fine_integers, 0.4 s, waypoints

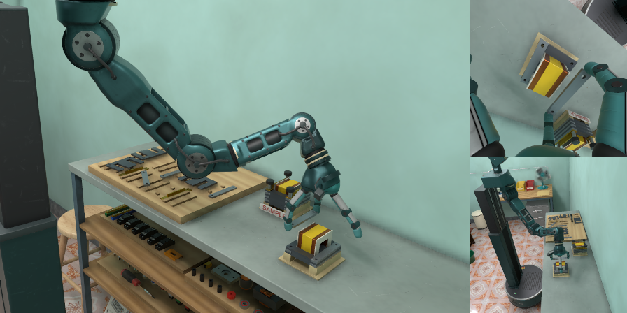R 494 -324 112, 0 0 -100, -14 99 0, 148, tips 0 -116 131, 63 36 152, -63 36 153. Base. Camera -315 -943 665, 61 71 -36, 77 -64 5
49446,-32404,11237,-2127,31331,-21,14780,0,-11570,13127,6267,3618,15230,-6293,3633,15295,0,0,0

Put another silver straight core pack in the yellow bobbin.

49468,-32453,10904,-2079,31320,-30,14222,0,-11644,13132,5162,2994,15380,-5181,3005,15451,1,0,4
